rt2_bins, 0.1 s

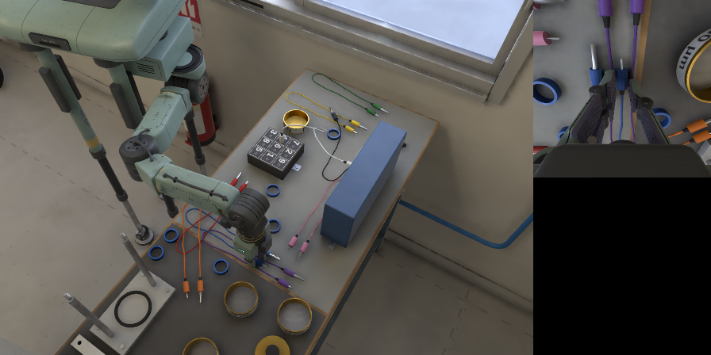R 604 -461 922, 0 0 -100, -24 -97 0, 17. Base. Camera 808 -895 1963, -20 54 -82, 95 31 -3

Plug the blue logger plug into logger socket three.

0 128 128 128 128 128 128 254 128 128 128
